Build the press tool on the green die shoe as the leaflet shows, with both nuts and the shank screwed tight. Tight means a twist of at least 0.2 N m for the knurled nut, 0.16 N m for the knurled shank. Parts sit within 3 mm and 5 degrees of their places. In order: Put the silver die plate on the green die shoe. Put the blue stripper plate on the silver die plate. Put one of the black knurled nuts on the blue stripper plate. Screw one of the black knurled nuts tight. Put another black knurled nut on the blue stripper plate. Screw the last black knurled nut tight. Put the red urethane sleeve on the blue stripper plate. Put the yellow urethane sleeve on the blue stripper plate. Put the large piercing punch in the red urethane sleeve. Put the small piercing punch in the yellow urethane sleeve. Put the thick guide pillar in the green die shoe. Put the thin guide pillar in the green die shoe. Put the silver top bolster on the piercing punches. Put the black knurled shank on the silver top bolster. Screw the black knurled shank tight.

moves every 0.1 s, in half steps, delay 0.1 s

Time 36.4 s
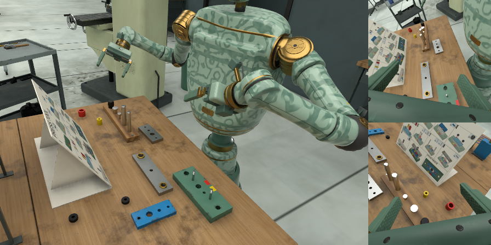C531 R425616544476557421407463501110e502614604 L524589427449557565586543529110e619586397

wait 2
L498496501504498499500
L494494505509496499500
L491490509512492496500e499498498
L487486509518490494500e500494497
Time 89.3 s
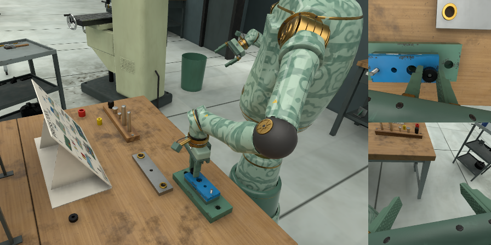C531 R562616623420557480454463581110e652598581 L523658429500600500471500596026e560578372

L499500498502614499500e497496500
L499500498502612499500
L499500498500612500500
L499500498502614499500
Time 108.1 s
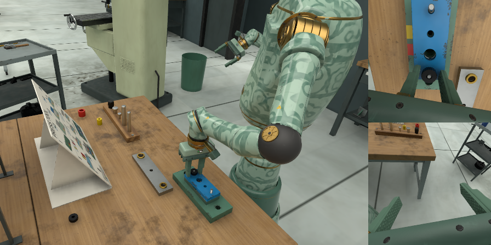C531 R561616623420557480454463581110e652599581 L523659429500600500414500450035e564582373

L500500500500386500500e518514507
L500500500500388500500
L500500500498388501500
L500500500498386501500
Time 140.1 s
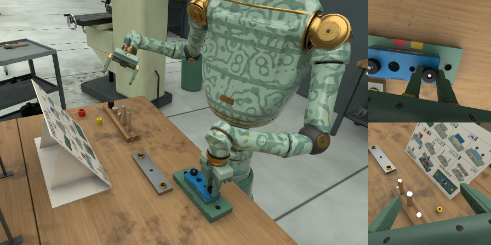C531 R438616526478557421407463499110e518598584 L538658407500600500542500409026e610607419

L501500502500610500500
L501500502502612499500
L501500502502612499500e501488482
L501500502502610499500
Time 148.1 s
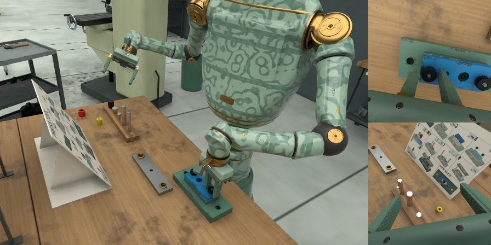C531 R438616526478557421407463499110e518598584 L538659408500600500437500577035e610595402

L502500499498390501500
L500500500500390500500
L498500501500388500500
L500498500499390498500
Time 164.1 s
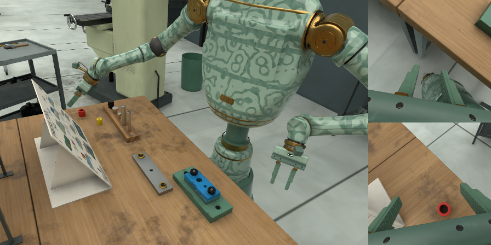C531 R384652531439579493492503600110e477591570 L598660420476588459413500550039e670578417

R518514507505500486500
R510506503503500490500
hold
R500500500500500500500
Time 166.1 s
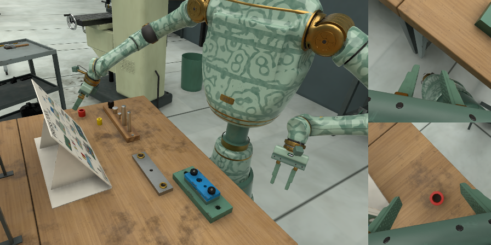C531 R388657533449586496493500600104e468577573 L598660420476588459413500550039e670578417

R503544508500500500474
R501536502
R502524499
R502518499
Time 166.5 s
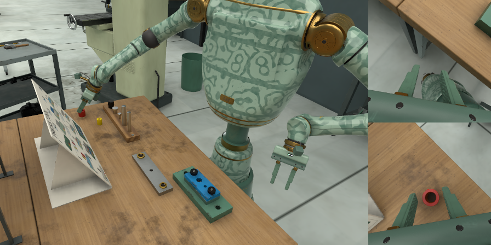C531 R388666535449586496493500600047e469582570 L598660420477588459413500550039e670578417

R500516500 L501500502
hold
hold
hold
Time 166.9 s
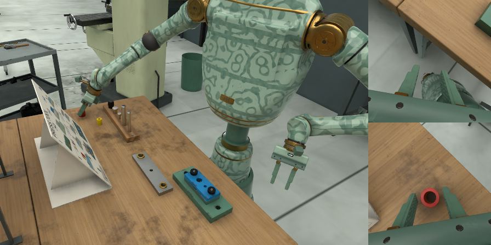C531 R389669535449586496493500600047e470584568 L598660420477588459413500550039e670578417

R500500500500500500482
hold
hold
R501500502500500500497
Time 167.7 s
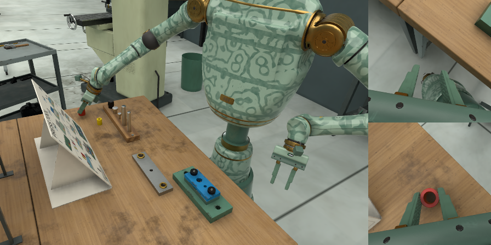C531 R389666535449586496492500600031e469583569 L598660420477588459413500550039e670578417

R551434458502482499500
R572442440500478500500e502456540
R584454429499476498500e504470529
R589464425499474498500e503482518
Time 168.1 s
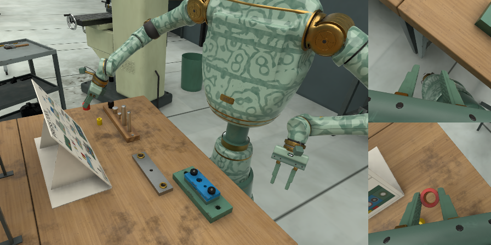C531 R401653525449585489479499598031e469573579 L598660420477588459413500550039e670578417

R591472421499474498500
R593476420499474498500
R596480421500474497500
R596482421500474500500
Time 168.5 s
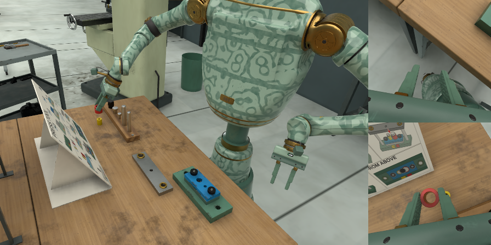C531 R420647508453586480460500592031e470571581 L598660420477588459413500550039e670578417

R596484421500476500500e516546481
R594486419500476500500e518554474
R594488419500474500500e517556465
R596490421499474498500e519558459
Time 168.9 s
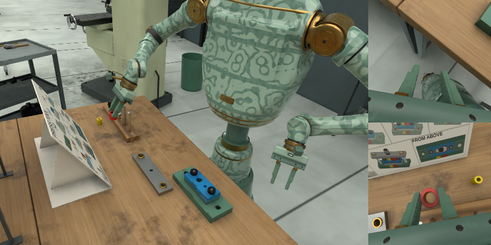C531 R441643490457586472444499583031e472580577 L598660421477588459413500550039e670578417

R596492421499474498500
R596494421500474500500
R596496421500476500500
R596496421499476498500
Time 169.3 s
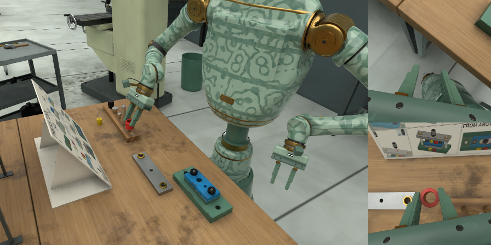C531 R462642473463586464429499570031e477593566 L598660420477588459413500550039e670578417

R595498423499474498500e535552432
R595500423500474500500e540548429
R595500423500476500500e537540426
R597502422499476498500e538532423
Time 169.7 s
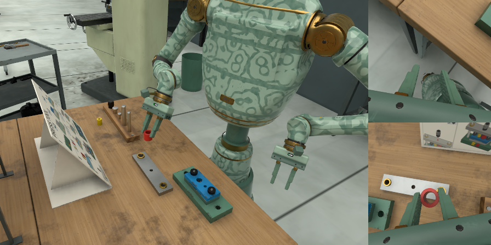C531 R483642455471586458417499556031e484604551 L598660420477588459413500550039e670578417

R595506423499474498500e537526426
R595506423498474501500
R595508423498476501500
R593514424499476498500
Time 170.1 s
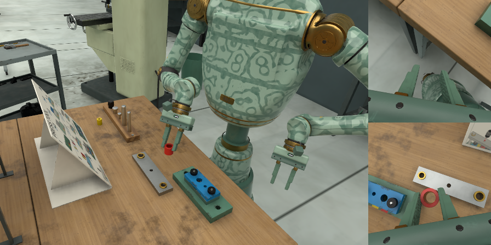C531 R504643438479586453408499539031e493610533 L598660420477588459413500550039e670578417

R591518428499476498500
R580520437499478498500
R566522447499480498500
R547522463499486498500
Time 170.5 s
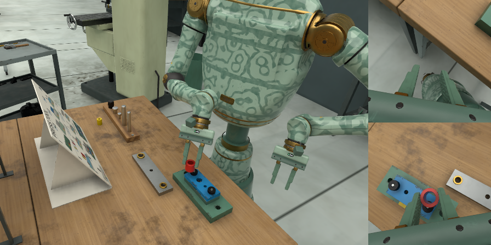C531 R522647422488586450403499523031e500611517 L598660420477588459413500550039e670578417

R529518479500492500500
R511512492
R502504499
hold
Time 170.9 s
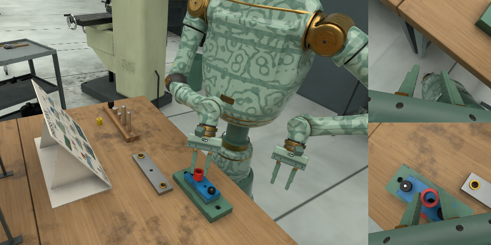C531 R528650418490586449402499517031e502610511 L598660420476588459413500550039e670578417

hold
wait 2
R507504510500500497500
R513510518
R509516516
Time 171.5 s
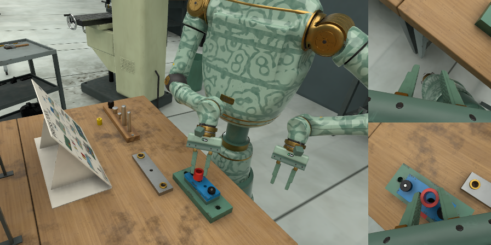C531 R529651419491586449402500517031e502610512 L598660420476588459413500550039e670578417

R503518508
R501516502e506504505
R500512500
hold
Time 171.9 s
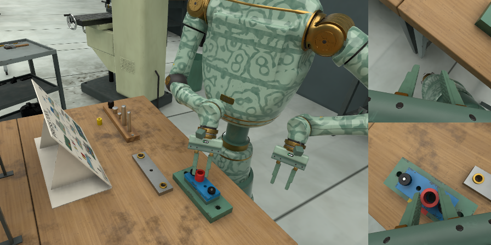C531 R530654421491586450402500517031e503611514 L598660420476588459413500550039e670578417

hold
hold
R500500500500500500514
hold
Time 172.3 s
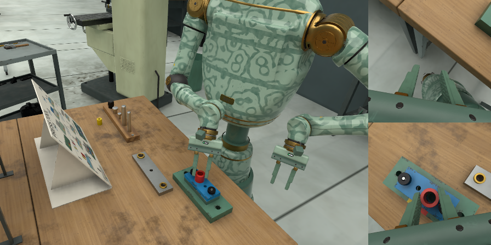C531 R530655421491586449402500517031e503611514 L598660420476588459413500550039e670578417

hold
hold
R498496501
R498478501
R495462506500502500500
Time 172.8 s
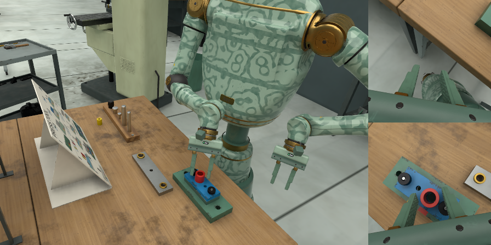C531 R530655421491586449402500517045e503611514 L598660420476588459413500550039e670578417

R472460526500506500500
R445466550500512500500
R423470568502516499500
R412472576502518499500
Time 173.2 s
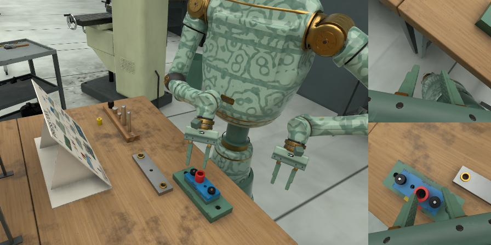C531 R524647426489586450402500522045e500612519 L599660420476588459413500550039e670578417

R409476579500518500500e458490582
R409478579501518502500e461484583
R406480581501518502500e457476583
R406482581502518499500e452466584
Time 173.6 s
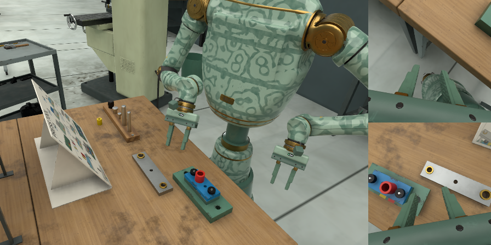C531 R504641443483586452406501535045e491609537 L598660420476588459413500550039e670578417

R407484580502518499500e452458584
R407484583501520502500
R405488584501520502500
R407490583502518499500
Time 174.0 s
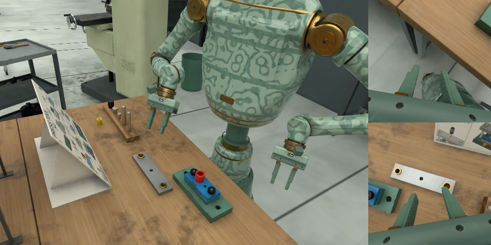C531 R484637461476586455412501547045e480600556 L598660420476588459413500550039e670578417

R406492581502518499500e462418580
R406494581501518502500
R407498583501518502500
R407502583500518500500
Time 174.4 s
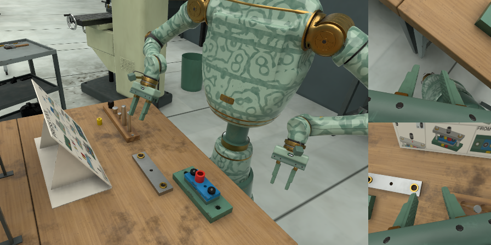C531 R463636479471586459419501559045e471582573 L598660420476588459413500550039e670578417

R407506583500518500500
R408510582501518502500
R408516582501518502500
R410522580500518500500
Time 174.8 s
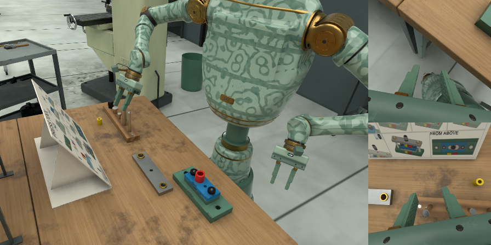C531 R443637497465586463428500569045e465557582 L598660420476588459413500550039e670578417

R413534578502518499500
R419546572503518500500
R435554560501516502500
R451558545500512500500e524562512
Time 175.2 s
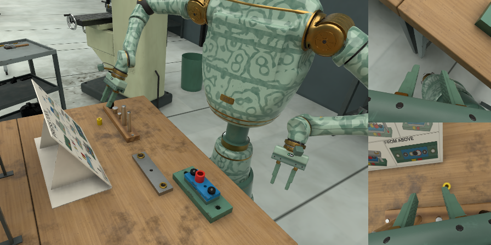C531 R424645514461587469438500578045e462548582 L598660420476588459413500550039e670578417

R470550527500510500500
R485536513
R496518505501504502500
hold
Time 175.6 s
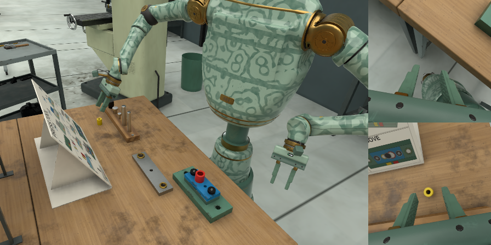C531 R416655521459587472444500583045e466559583 L598660421476588459413500550039e670578417

R502500499500500500500
hold
hold
R496514491500500500493
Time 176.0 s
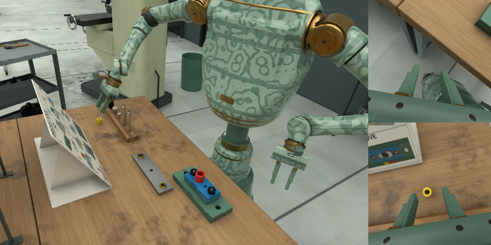C531 R416656522459587472444500583045e466560584 L598660420477588459413500550039e670578417

R493528480
R493540480
R496544488
R500536493
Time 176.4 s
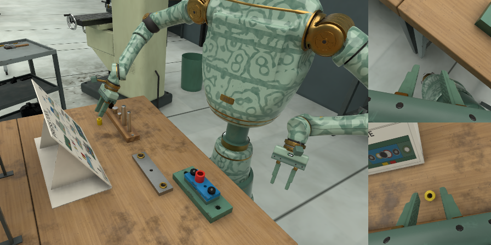C531 R415661519459587472444500583038e468568581 L598660420476588459413500550039e670578417

R500524497
R500518500
R502514499
R500508500
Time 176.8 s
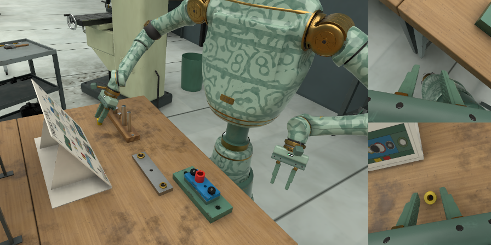C531 R415668518459587472444500583038e470574579 L598660421476588459413500550039e670578417

hold
R501500502
hold
hold
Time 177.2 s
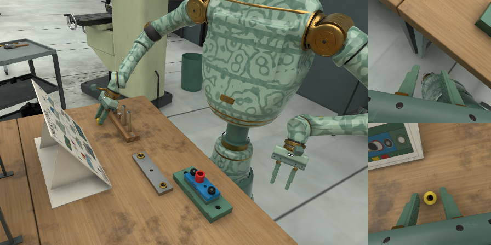C531 R415669518459587472444500583038e470575578 L598660420477588459413500550039e670578417

hold
R500500500500500500481
hold
hold
R500498500
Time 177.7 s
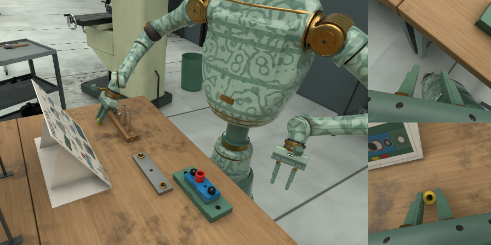C531 R415669518459587472444500583022e470575578 L598660420477588459413500550039e670578417

R499488498
R496468495500498500496
R495446479500492500500
R495428452500482500500
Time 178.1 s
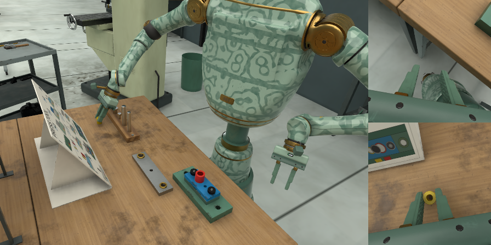C531 R415666517459587472444500583022e469573579 L598660420477588459413500550039e670578417

R506422426500476500500
R525428412500474500500
R545438405500474500500
R559446400500474500500e495522476
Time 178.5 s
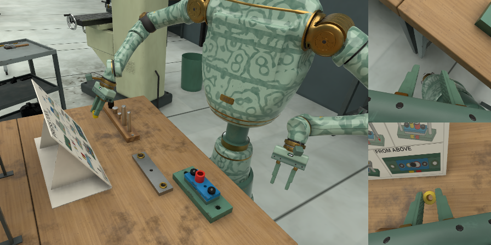C531 R416650503463587466431499573022e464565577 L598660420477588459413500550039e670578417

R567456402499474498500e499536471
R574464404499474498500
R579470405500472500500
R583474407500472500500
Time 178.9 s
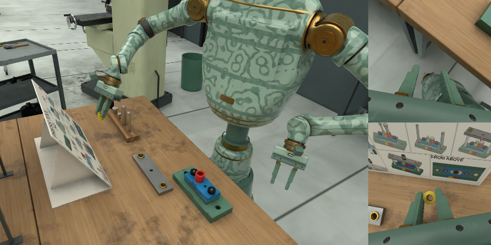C531 R431640481471587459418500558022e463572571 L598660421477588459413500550039e670578417

R587480409500474500500
R588484411500474500500
R592486413499472498500
R595490416499472498500e514548428
